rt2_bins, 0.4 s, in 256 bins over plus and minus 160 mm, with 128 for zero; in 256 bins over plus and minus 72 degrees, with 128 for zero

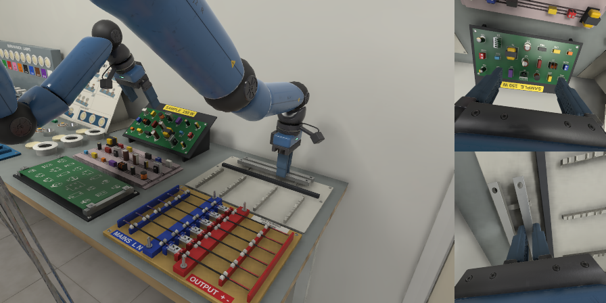R 677 -210 834, 0 0 -100, -100 -4 0, 13. L 551 239 985, 50 3 -87, -1 100 3, 94. Base. Camera -60 -505 1223, 76 51 -40, 58 -82 5

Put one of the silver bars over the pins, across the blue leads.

0 94 134 157 128 128 118 254 128 128 128 128 128 128 0 128 128 128
